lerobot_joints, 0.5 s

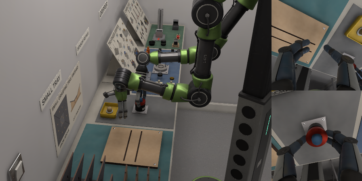R joints -37 22 64 36 -79 99, 467 139 57, 1 -6 -100, 39 -92 6, 47, tips 0 -33 145, 12 31 146, -12 30 146. L joints 29 -6 109 34 -89 114, 418 350 117, -5 4 -100, 75 -65 -7, 37, tips 0 28 146, 12 -26 146, -12 -27 147. Torso joints 792. Base. Camera -560 1462 1170, 53 -66 -53, -78 -62 0
{"right_j1.pos": -36.8, "right_j2.pos": 21.7, "right_j3.pos": 64.0, "right_j4.pos": 36.2, "right_j5.pos": -78.8, "right_j6.pos": 99.0, "right_grip.pos": 37, "right_thumb_x.pos": 0.0, "right_thumb_y.pos": -33.4, "right_thumb_z.pos": 145.0, "right_index_x.pos": 11.5, "right_index_y.pos": 30.8, "right_index_z.pos": 145.5, "right_middle_x.pos": -11.5, "right_middle_y.pos": 30.0, "right_middle_z.pos": 145.7, "left_j1.pos": 29.2, "left_j2.pos": -6.3, "left_j3.pos": 109.2, "left_j4.pos": 33.7, "left_j5.pos": -89.2, "left_j6.pos": 113.7, "left_grip.pos": 30, "left_thumb_x.pos": 0.0, "left_thumb_y.pos": 27.7, "left_thumb_z.pos": 145.5, "left_index_x.pos": 11.5, "left_index_y.pos": -26.4, "left_index_z.pos": 146.1, "left_middle_x.pos": -11.5, "left_middle_y.pos": -26.9, "left_middle_z.pos": 146.6, "t1.pos": 792.3, "forward.pos": 0.0, "left.pos": 0.0, "turn_left.pos": 0.0}

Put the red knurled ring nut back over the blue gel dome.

{"right_j1.pos": -41.5, "right_j2.pos": 14.3, "right_j3.pos": 74.7, "right_j4.pos": 10.1, "right_j5.pos": -52.9, "right_j6.pos": 163.1, "right_grip.pos": 40, "right_thumb_x.pos": 0.0, "right_thumb_y.pos": -35.7, "right_thumb_z.pos": 145.2, "right_index_x.pos": 11.5, "right_index_y.pos": 33.3, "right_index_z.pos": 145.9, "right_middle_x.pos": -11.5, "right_middle_y.pos": 32.4, "right_middle_z.pos": 145.9, "left_j1.pos": 29.2, "left_j2.pos": -6.3, "left_j3.pos": 109.2, "left_j4.pos": 33.7, "left_j5.pos": -89.1, "left_j6.pos": 113.7, "left_grip.pos": 30, "left_thumb_x.pos": 0.0, "left_thumb_y.pos": 27.7, "left_thumb_z.pos": 145.6, "left_index_x.pos": 11.5, "left_index_y.pos": -26.5, "left_index_z.pos": 146.0, "left_middle_x.pos": -11.5, "left_middle_y.pos": -27.4, "left_middle_z.pos": 146.5, "t1.pos": 792.2, "forward.pos": 0.2, "left.pos": -0.1, "turn_left.pos": 0.0}
